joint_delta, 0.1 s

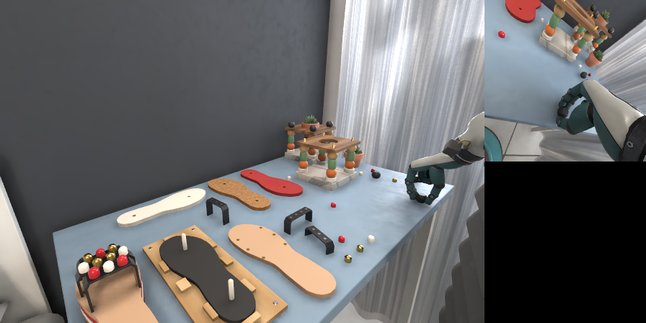R joints -45 21 116 -19 -46 60, 200 -353 17, 0 0 -100, 85 -52 0, 20, tips 15 26 125, 24 60 126, 6 62 126, -10 40 65, -21 39 58. Torso joints 439. Base. Camera 234 409 346, 55 -77 -33, -82 -57 -4

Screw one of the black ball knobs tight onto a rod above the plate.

R492512522506484504484t502515495i499493497m500494497r500500497l501500498 B500500500
